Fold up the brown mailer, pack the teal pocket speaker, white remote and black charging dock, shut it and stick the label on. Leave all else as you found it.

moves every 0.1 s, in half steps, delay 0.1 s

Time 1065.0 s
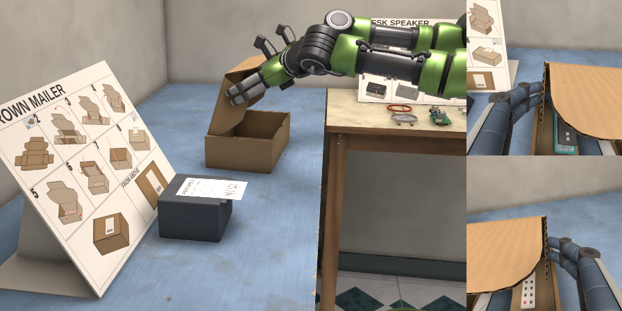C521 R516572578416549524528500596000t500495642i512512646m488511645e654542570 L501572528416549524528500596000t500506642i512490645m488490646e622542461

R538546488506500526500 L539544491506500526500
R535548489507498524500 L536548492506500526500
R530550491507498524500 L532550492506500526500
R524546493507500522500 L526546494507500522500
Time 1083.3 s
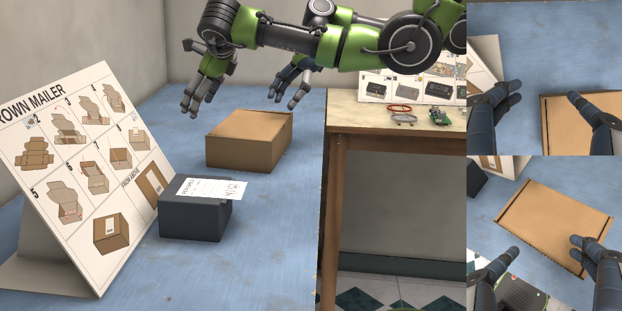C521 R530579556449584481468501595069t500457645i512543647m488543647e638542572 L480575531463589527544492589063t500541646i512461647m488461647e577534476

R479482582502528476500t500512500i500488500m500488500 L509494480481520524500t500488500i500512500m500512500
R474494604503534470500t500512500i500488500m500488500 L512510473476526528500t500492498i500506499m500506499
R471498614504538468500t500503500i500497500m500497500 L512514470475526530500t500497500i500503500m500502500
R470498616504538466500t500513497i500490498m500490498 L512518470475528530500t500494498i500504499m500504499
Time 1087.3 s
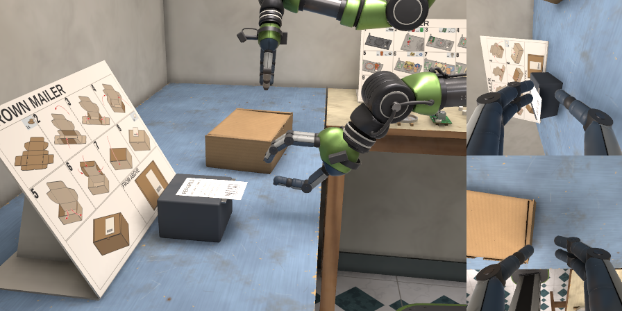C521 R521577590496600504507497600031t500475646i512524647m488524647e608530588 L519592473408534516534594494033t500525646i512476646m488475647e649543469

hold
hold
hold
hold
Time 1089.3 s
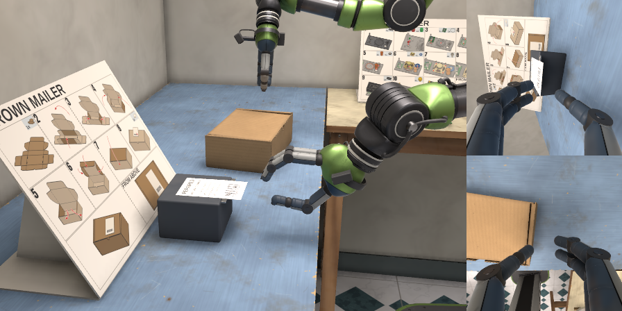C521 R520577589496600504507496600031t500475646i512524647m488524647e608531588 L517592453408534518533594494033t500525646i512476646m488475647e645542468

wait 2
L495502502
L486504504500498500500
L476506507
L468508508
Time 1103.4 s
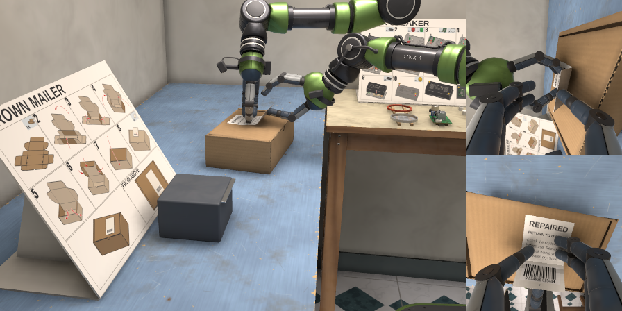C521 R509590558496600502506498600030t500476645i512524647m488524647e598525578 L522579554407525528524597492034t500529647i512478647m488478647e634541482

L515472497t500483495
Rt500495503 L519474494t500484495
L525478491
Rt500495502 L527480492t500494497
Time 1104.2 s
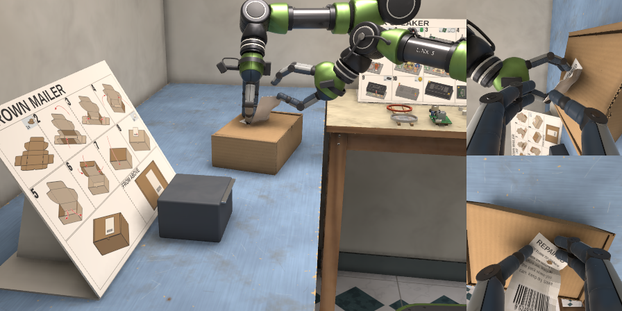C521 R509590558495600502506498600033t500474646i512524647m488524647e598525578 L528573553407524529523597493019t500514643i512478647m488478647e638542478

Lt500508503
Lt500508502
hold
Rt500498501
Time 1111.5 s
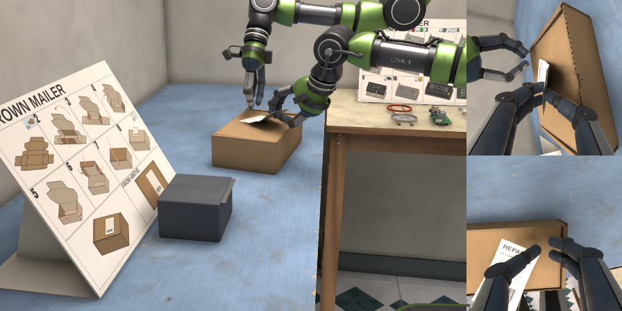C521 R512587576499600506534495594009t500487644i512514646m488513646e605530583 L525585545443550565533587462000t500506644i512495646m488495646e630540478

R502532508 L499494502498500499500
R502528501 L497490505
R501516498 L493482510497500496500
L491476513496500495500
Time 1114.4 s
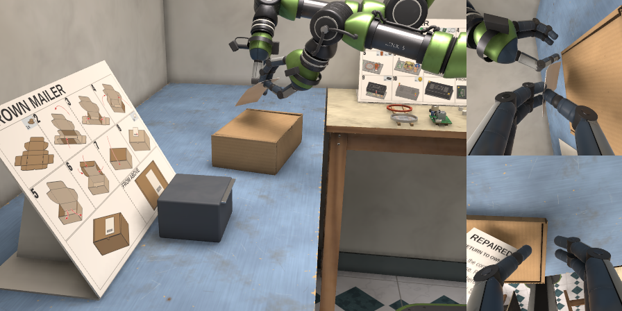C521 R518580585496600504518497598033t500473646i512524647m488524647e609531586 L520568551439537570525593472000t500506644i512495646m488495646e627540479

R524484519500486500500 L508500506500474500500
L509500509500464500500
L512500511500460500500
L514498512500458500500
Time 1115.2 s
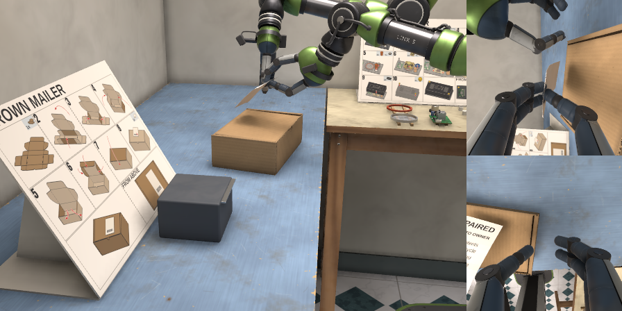C521 R521578587496600504512497599032t500475645i512524647m488524647e610532587 L522568554416537540534593484000t500506644i512495646m488495646e631540482

hold
hold
hold
hold
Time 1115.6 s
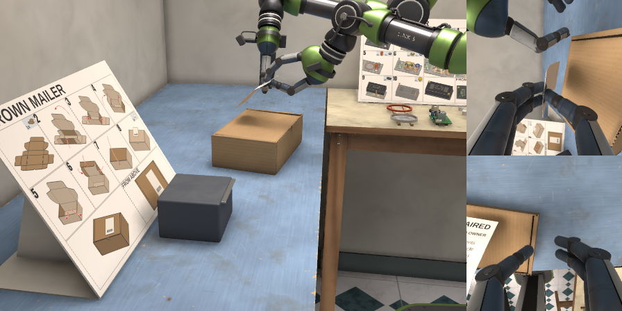C521 R521578587496600504512497599032t500475645i512524647m488524647e610532587 L522568555413537533534593486000t500506644i512495646m488495646e631540483

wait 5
L503504499501500498500
L503512499
L502522496500500496500
L502528496498500495500
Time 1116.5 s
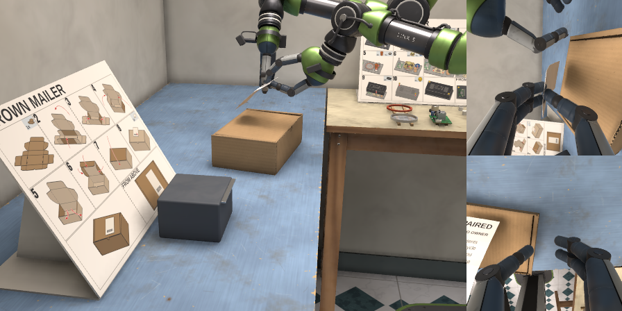C521 R521578587496600504512497599032t500475645i512524647m488524647e610532587 L522570555414538533536592486000t500506644i512495646m488495646e631540483

L502532496497500494500
R503498495t500503500i500497500m500497500 L502534496497500494500
R500500484500498500500t500505499i500496499m500495499 L505534496
R498502470500496500500t500502500i500498500m500497500 L509534496500500496500
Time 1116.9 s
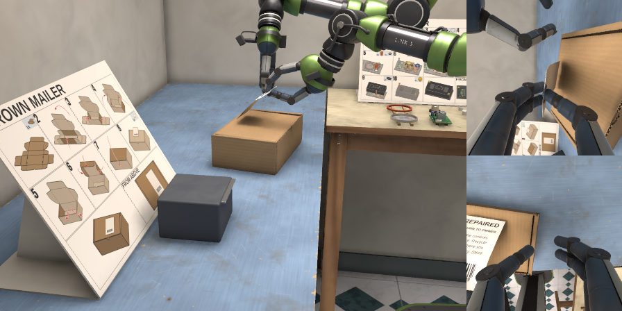C521 R521579586496600504512497599026t500478645i512521646m488521646e610532587 L523576554415542532539591485000t500506644i512495646m488495646e630540484

R494504447500494500500t500506498i500495498m500494498 L514532494500500496500
R492508430500494500500t500500501i500500501m500501500 L517530493498500495500
R489512419t500499501 L517530493496500491500
R486518416500496500500i500502501 L517530493494500486500
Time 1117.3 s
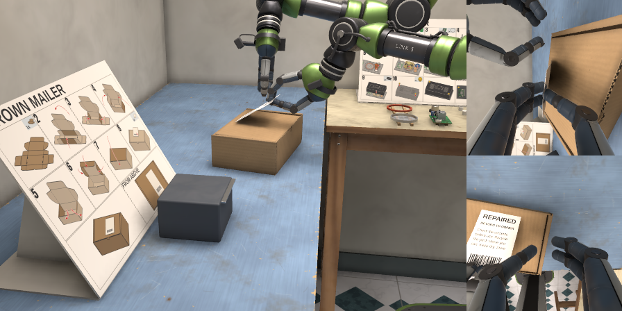C521 R519580577496600504509497600024t500479645i512521647m488520646e609531584 L525581554416544532541590484000t500506644i512495646m488495646e631540483

R484520415 L514530494493500483500t500477487i500523487m500523487
R485522417 L513530493494500481500
R490526417 L512528495493500483500
R497530424 L509520496494500486500
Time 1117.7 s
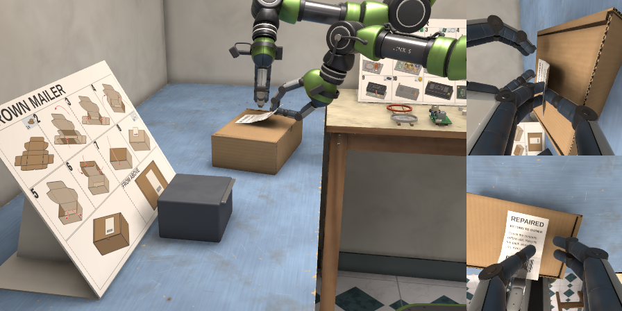C521 R516584562496600504508496600026t500478645i512521647m488521646e606530579 L527587553422554530551584481000t500506644i512495646m488495646e629539484

R501530444 L505512498
R503528470
R504528488
R502526496
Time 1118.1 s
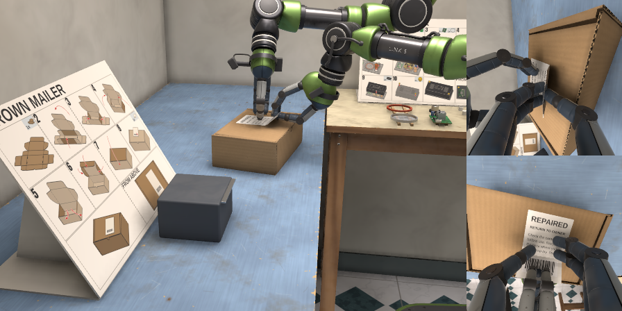C521 R516589557496600504508496600026t500478646i512521647m488521646e606530577 L527588553423557529553582479000t500506644i512495646m488495646e628539485

R503524499
R502518501
R502516501 L503494499
Rt500498501
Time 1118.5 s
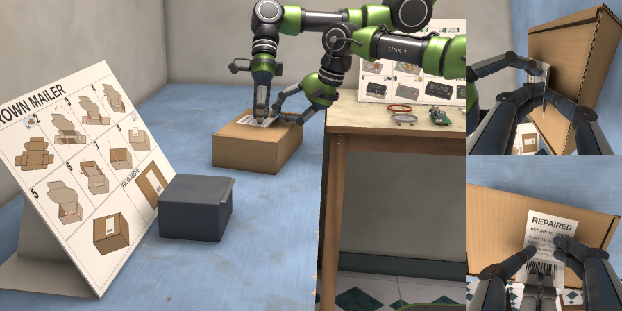C521 R516591556496600503508497600025t500479645i512522646m488521646e606530577 L527589553423557529553582479000t500507645i512496646m488496646e627539485

Ri500499500
Rt500497501
Rm500500501
Rt500497502
Rt500498501 Lt500487494i500511495m500512495
Rt500502500i500497500m500497500 L497492501t500499500i500500501m500501500
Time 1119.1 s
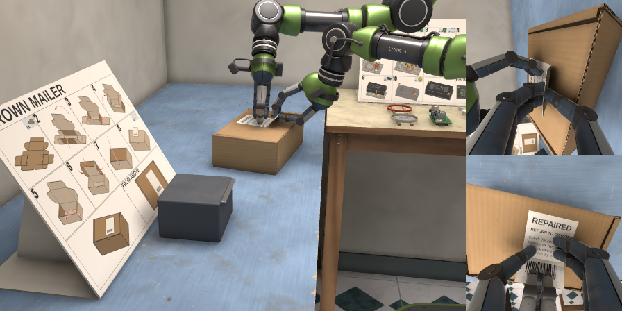C521 R516591556496600503508497600025t500479645i512521646m488521647e606530577 L527589553423557529554582479000t500507645i512496646m488495646e627539485

Rt500506499i500495499m500495499 L496490500t500501500i500499500m500499500
Rt500505499i500496499 L495488502503500504500t500503499i500498499m500498499
Rt500503499i500499499m500496499 L496490500t500499499i500500499m500501499
Rt500500501i500501500m500499500 L497492501502500505500t500499499i500499499m500499499
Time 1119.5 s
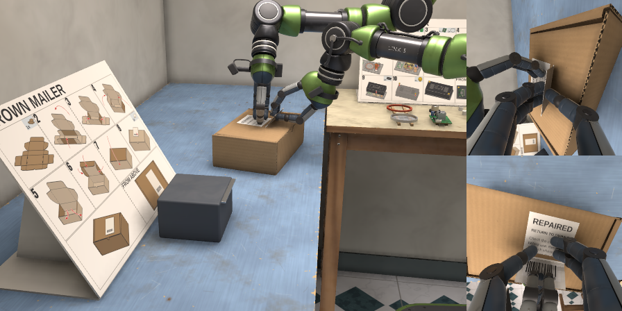C521 R516591556496600503508497600018t500482644i512517646m488519646e605530577 L526587553423556530553583480000t500511645i512494646m488494646e627539485

Rt500498501 L498494499502500505500t500507499i500490500m500491500
Ri500502501m500501501 L501494498503500506500t500508499m500490500
Rt500497502 Lt500509500i500492501m500492501
Ri500502501 Li500496501
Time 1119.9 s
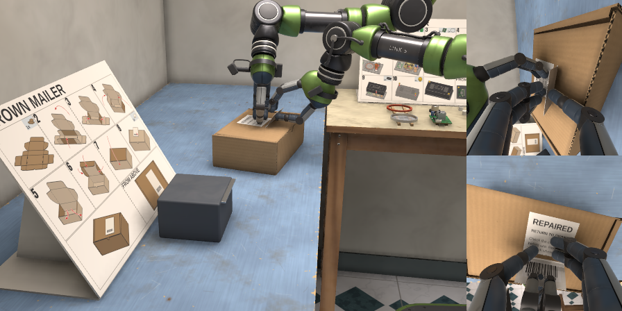C521 R516591556496600503508497600019t500482644i512518646m488518646e605530577 L526586553421554530550584481016t500519645i512486646m488485646e628539485

Rm500502501 Lt500504501
Rt500496501 L500502500499500502500m500499500
Lt500501501
hold
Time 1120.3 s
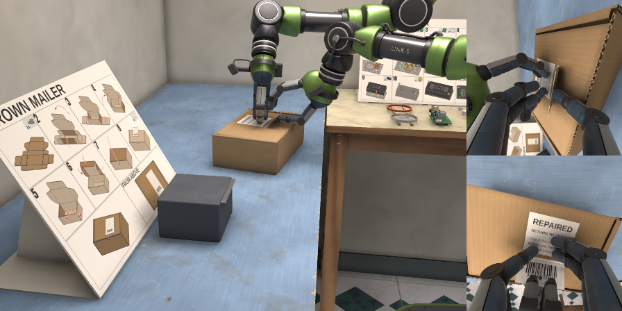C521 R516591556496600503508497600019t500482644i512518646m488518646e605530577 L526586553421553530550585481020t500521645i512484647m488484647e628539485

hold
Lt500501500
L500500500
L500498500t500500501
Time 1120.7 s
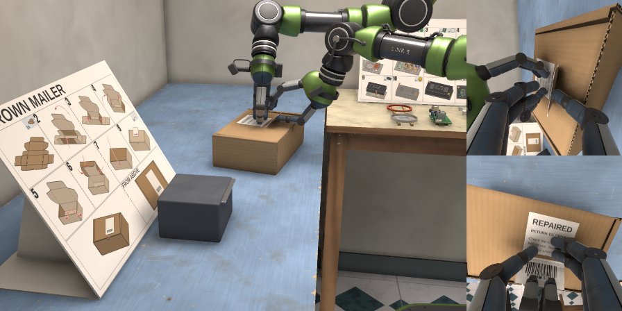C521 R516591556496600503508497600019t500482644i512518646m488518646e605530577 L526587553421553530549585481019t500520645i512484647m488484647e628539485

L503496499
L505494498t500499501
L506494497
L508494498
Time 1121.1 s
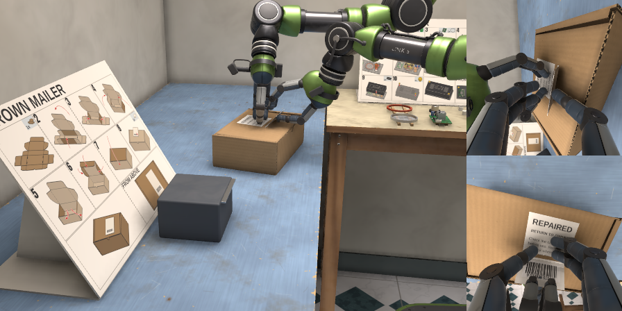C521 R516591556496600503508497600019t500482644i512518646m488518646e605530577 L527586553421553530549585481020t500521647i512484647m488484647e629539484

L508494498t500497499
Lt500496498
L505494498t500495498
hold
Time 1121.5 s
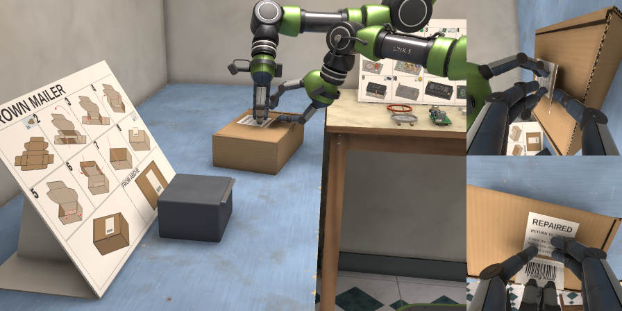C521 R516591556496600503508497600019t500482644i512518646m488518646e606530577 L527586552421553530549585481021t500522647i512484647m488484647e629540484

Lt500494497
Lt500494497
Lt500493497
R504512502
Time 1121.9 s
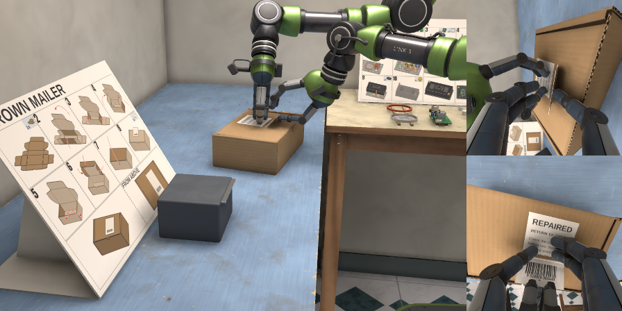C521 R516591556496600503508497600019t500482644i512518646m488518646e606530577 L527586552421553530549585481020t500521646i512484647m488484647e630540484

R504516502
R504518502 L505494498t500494498
L506494497t500494498
L508492498
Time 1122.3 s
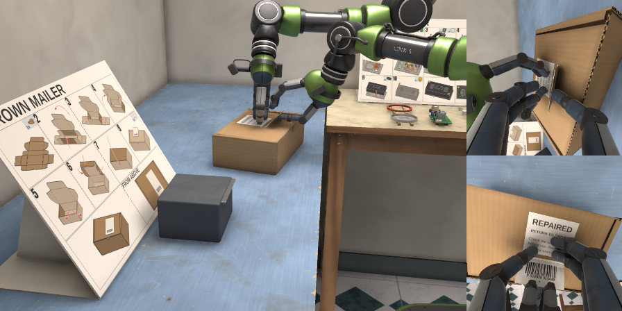C521 R516591556496600503508497600019t500482643i512518646m488518645e605530577 L527586552421553530549585481019t500520646i512484647m488484647e630540484

L509492496t500493497
L511490497
L514490496
hold
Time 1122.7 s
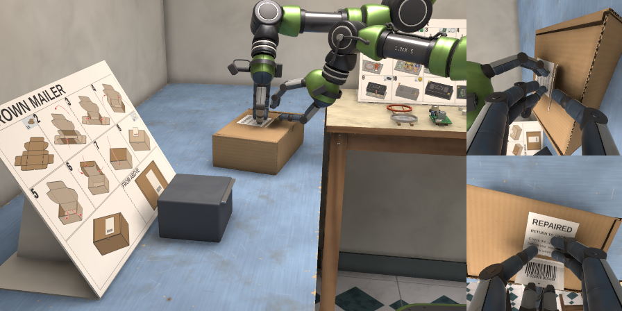C521 R516591556496600503508497600019t500482643i512518646m488518645e605530577 L528585552421553530549585481019t500520646i512484647m488484647e630540483

L511492497t500492497
hold
hold
Lt500492497
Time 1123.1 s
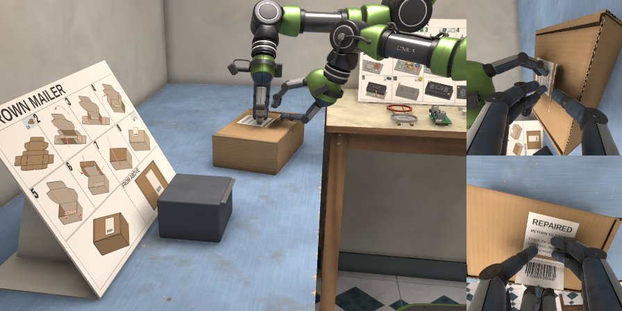C521 R516591556496600503508497600019t500482643i512518646m488518645e605530577 L529585552421553530549585481018t500519646i512484647m488484647e631540483

Lt500492497
hold
hold
L506494497t500496498
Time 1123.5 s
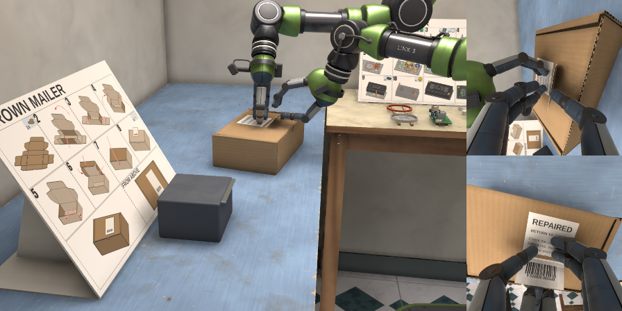C521 R516591556496600503508497600019t500482643i512518646m488518645e605530577 L529584552421553530549585481012t500513644i512484647m488484647e631540483

L505498498t500503501
L505498498t500505502
L505498498t500504502
L506496497
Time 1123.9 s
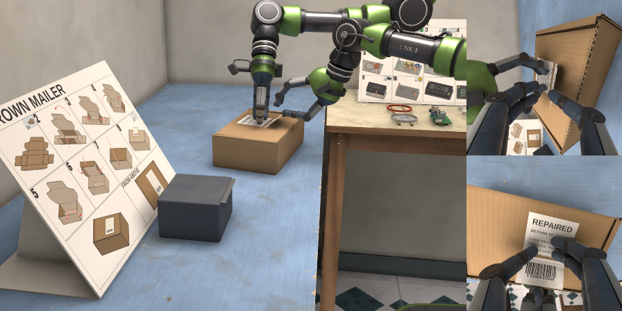C521 R516591556496600503508497600019t500482643i512518646m488518645e605530577 L530584551421553530549585481015t500516645i512484647m488484647e632540482

L506496497
L506496497
L508498498
L508498498
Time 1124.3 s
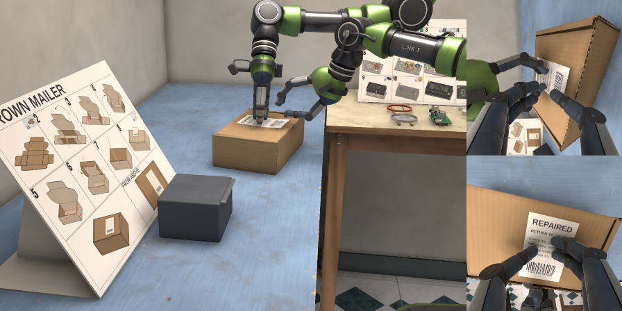C521 R516591556496600503508497600019t500482643i512518646m488518645e605530577 L531583551421553530549585481016t500517645i512484647m488484647e633541482

L508496498
L506496497
L506496497
hold
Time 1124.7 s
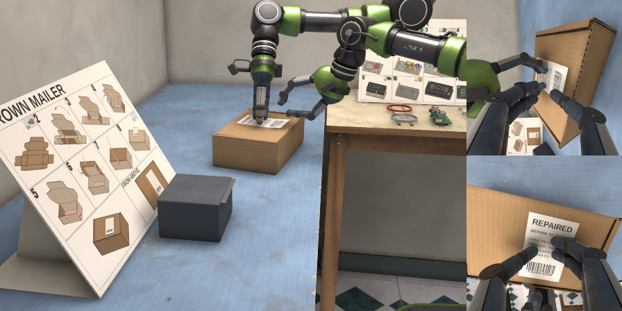C521 R516591556496600503508497600019t500482643i512518646m488518645e605530577 L533583550421553530549585481016t500517645i512484647m488484647e634541481

hold
hold
hold
R504506502 L506494485
R501496503 L512490470t500504500i500495500m500496500
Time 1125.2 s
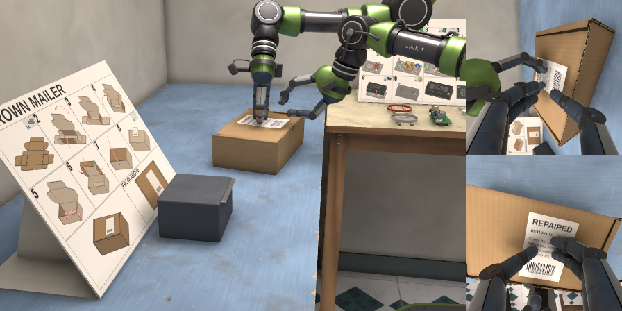C521 R516591556496600503508497600019t500482643i512518646m488518645e605530577 L533583550421553530549585481016t500517645i512484647m488484647e634541480

R486488509 L514482444t500513500i500487500m500487500
R467482514 L510474426t500520500i500480500m500480500
R454484518t500498501i500502500 L502470411t500525500i500475500m500475500
R452492518m500501500 L493468406
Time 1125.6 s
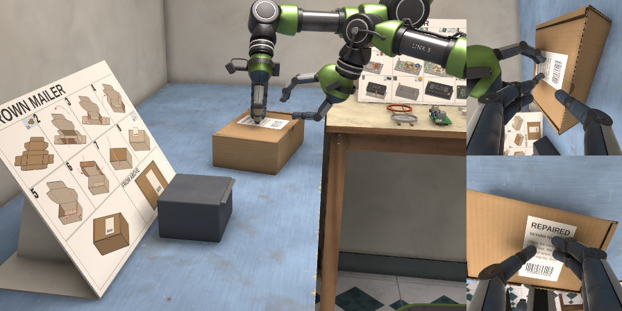C521 R511589558496600504508497600024t500479645i512520647m488520646e601527577 L534579539421553530549585481054t500536646i512465647m488465647e639542475

R464506512 L487468405t500510500
R480516508 L485468406
R494520503 L483470405
R502518501 L485470406
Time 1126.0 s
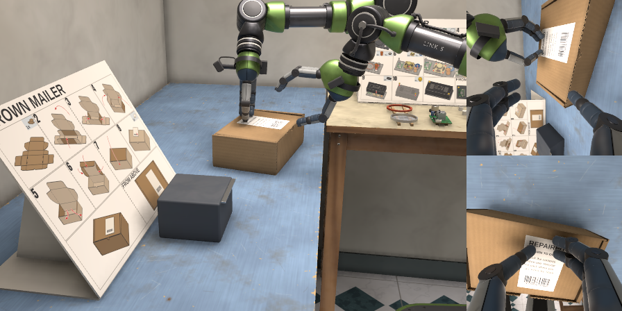C521 R507590560496600503508497600025t500479645i512521646m488521646e596524578 L532575526421553531550585481074t500546646i512455647m488455647e643542471

R504518502t500498501 L487474418
L488482437500498500500
R503518504 L491488461
R503516504t500497502m500500501
